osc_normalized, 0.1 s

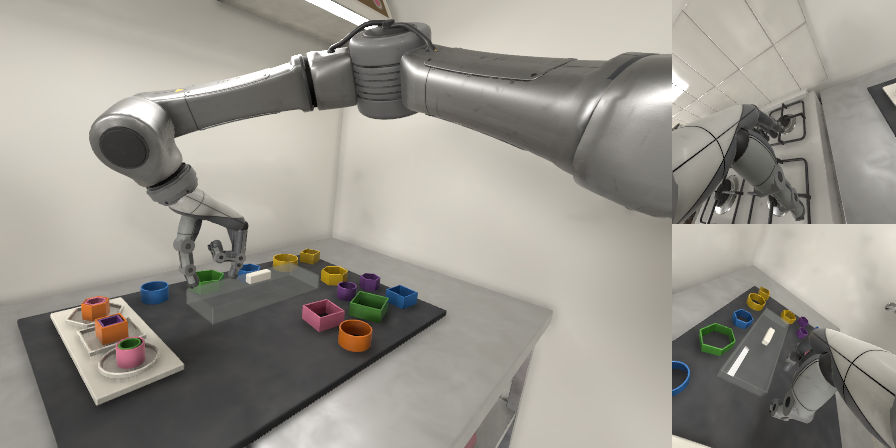R 615 -436 99, 1 0 -100, -51 -86 -1, 30, tips 13 19 134, 16 84 135, 7 47 80, -11 43 71. L 674 0 254, 0 0 -100, -100 0 0, 104, tips 9 10 133, 25 -112 135, 7 -113 135, -11 -113 131. Base. Camera 291 8 320, 27 -93 -23, -95 -30 9

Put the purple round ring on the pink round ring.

[-0.095, -0.119, 0.002, 0.006, 0.003, -0.023, 0.42, 0.000, 0.000, 0.000, 0.000, 0.000, 0.000, 0.000, 0.000, 0.000, 0.000, 0.000, 0.000, 0.000, 0.000, 0.000, 0.000, 0.000, 0.000, -1.00, 0.000, 0.000, 0.000, 0.000, 0.000, 0.000, 0.000, 0.000, 0.000, 0.000, 0.000, 0.000, 0.000, 0.000, 0.000]
